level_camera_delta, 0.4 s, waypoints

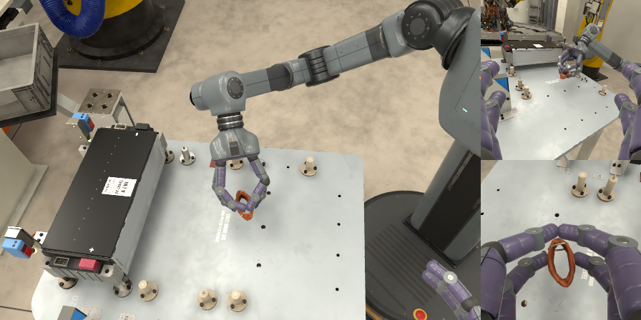R -58 805 455, 11 67 -73, -99 0 -15, 0, tips 22 -11 171, 22 5 169, -22 24 175, -22 -25 175. L 193 648 159, -71 7 70, 69 -13 71, 151, tips 22 88 176, 22 -88 176, -22 -88 176, -22 88 176. Camera 897, -7 81 59, 100 8 0

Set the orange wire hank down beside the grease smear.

R574493458501509500517t500493502i500509503m500493498r500507498 L501500500
